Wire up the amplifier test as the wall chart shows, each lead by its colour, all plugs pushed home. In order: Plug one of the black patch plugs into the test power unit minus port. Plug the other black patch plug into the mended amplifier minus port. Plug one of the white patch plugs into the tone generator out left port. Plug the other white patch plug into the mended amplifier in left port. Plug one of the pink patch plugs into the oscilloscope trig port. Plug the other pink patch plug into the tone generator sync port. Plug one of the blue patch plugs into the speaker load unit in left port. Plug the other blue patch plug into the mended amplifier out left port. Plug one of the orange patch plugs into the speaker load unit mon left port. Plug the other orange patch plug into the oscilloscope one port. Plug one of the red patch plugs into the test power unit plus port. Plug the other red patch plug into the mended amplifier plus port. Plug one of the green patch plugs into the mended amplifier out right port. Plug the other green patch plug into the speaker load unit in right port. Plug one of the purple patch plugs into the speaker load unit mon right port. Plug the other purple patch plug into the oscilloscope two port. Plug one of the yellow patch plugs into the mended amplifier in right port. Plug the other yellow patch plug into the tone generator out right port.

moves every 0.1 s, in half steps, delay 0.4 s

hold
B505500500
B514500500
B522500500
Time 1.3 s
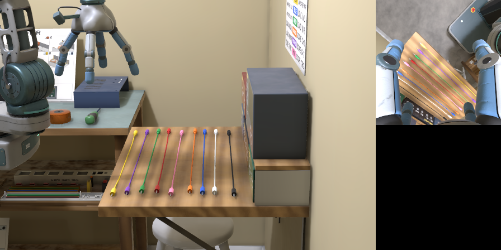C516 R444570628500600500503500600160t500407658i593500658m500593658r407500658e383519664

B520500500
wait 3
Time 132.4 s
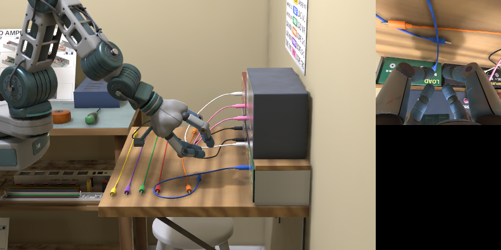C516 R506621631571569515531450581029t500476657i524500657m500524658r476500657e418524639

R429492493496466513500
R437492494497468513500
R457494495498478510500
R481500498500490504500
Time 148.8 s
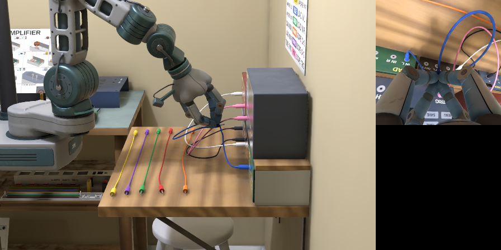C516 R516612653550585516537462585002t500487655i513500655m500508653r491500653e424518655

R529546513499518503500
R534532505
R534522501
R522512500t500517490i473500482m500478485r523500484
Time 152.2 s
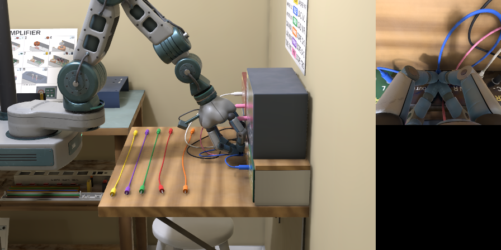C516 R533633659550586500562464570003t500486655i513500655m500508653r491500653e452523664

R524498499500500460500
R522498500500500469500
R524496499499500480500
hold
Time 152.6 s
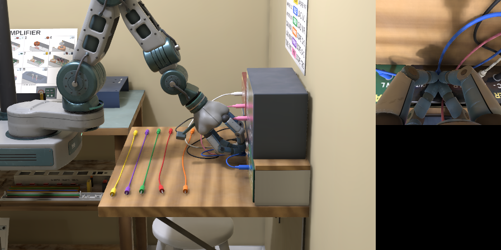C516 R535633659569572499552451570003t500486655i513500655m500508653r491500653e453523663

hold
hold
R515498499t500520488i469500478m500476482r526500481
R506500499t500509494i484500490m500490493r511500492
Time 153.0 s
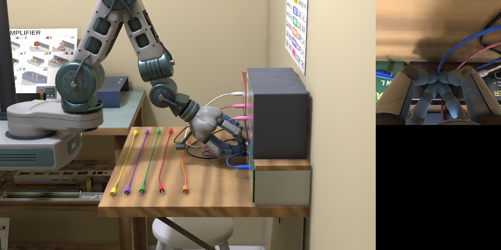C516 R535633659579561498544444571003t500486655i514500655m500508653r491500653e458526661

R504500498t500495500i503500499m500509502r493500501
R502500499t500490502i510500502m500516504r486500504
R497500499t500489503i512500503r487500504
R496500500t500490503i512500503m500512504r486500505
R491488500t500496501i506500502m500511504r487500504
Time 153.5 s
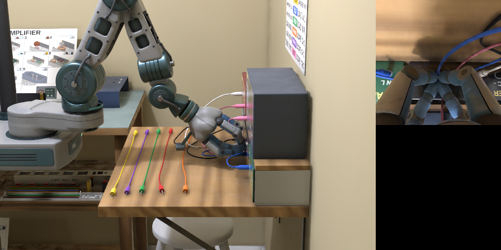C516 R535633659580560498543444571004t500486655i514500655m500509653r490500654e458526661

R482474500t500501500i501500500m500509504r487500504
R465458497i498500500m500508503r489500504
R451450495501502502500m500501501r497500502
R444448490503512510500m500498499r503500499
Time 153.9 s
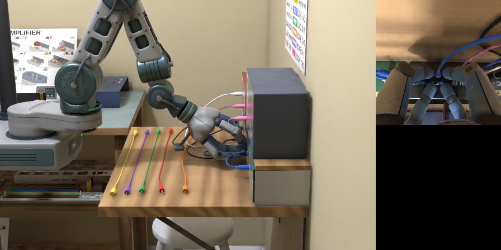C516 R533633659581559498543444571026t500474658i525500658m500520655r481500655e458526661

R439450481504522518500r505500498
R437452476504530522500r505500498
R434454470505532524500m500498499e407490457
R437458469505532524500e425496457
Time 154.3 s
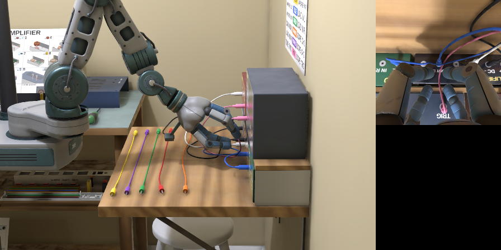C516 R527625659581559498543443570032t500476658i524500658m500527659r470500659e443523657

R442460464505532524500m500499500
R455470464504532521500
R471480465503534514500
R483488466502538508500
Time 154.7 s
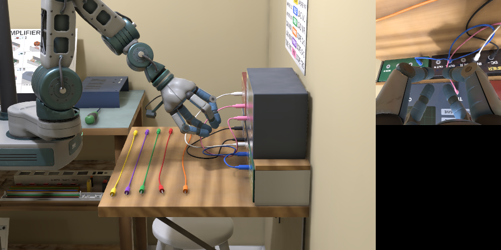C516 R512614653568571485565449556029t500476657i524500658m500524657r476500657e420519649

R490492467502540504500
R495498467499540503500
R496498466498540501500
R498500465498538501500
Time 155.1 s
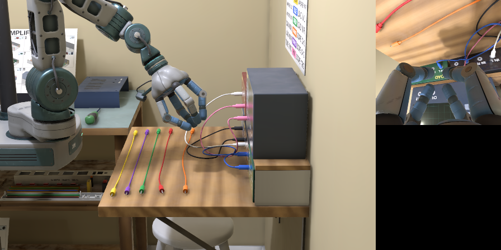C516 R503608645554579472582456536029t500476657i524500658m500524657r476500657e412518644

R502500463500538500500
R501504462500540500500
R500506464498540501500e542510517
R498510465498538501500
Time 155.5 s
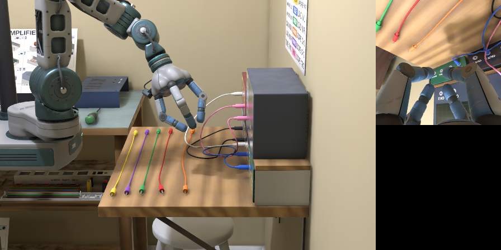C516 R501608639545580460589457514029t500476657i524500658m500524657r476500657e416518648

R496516462500538500500
R498526461500538500500
R495534458500540500500
R492542457499540498500
